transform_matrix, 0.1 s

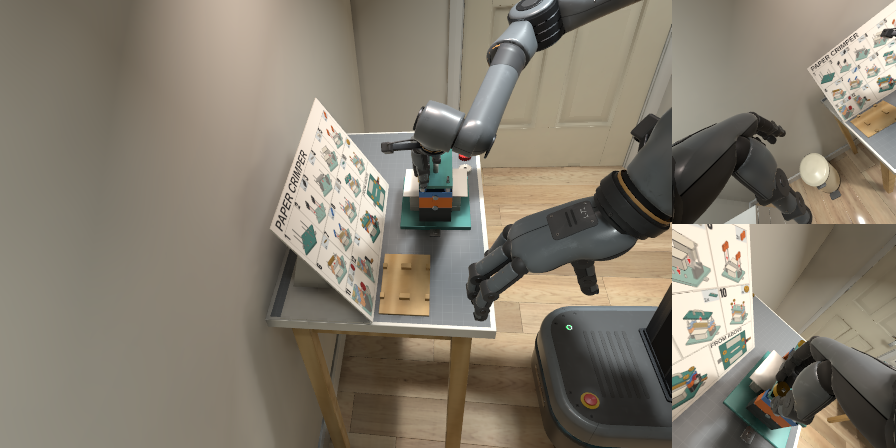R 591 -42 942, 1 0 -100, 6 -100 0, 22, tips 15 26 123, 25 64 125, 6 64 125, -14 42 56. L 478 427 1159, 0 0 -100, -100 -1 0, 96, tips 17 13 122, 29 -106 123, 6 -107 125, -18 -107 121. Base. Camera 604 778 1609, 17 -70 -69, -99 -10 -14
right matrix: 0.998 0.061 0.011 0.591 0.061 -0.998 0.000 -0.042 0.011 0.001 -1.000 0.942; gripper: 0.022; thumb: 0.015 0.026 0.123; index: 0.025 0.064 0.125; middle: 0.006 0.064 0.125; ring: -0.014 0.042 0.056
left matrix: 0.012 -1.000 -0.002 0.478 -1.000 -0.012 -0.004 0.427 0.004 0.002 -1.000 1.159; gripper: 0.096; thumb: 0.017 0.013 0.122; index: 0.029 -0.106 0.123; middle: 0.006 -0.107 0.125; ring: -0.018 -0.107 0.121
base: 0.000 0.000 0.000

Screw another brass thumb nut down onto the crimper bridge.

right matrix: 0.998 0.061 0.007 0.590 0.061 -0.998 0.000 -0.042 0.007 0.001 -1.000 0.942; gripper: 0.031; thumb: 0.016 0.022 0.123; index: 0.026 0.069 0.125; middle: 0.006 0.071 0.125; ring: -0.014 0.041 0.060
left matrix: 0.012 -1.000 -0.001 0.478 -1.000 -0.012 -0.004 0.427 0.004 0.001 -1.000 1.158
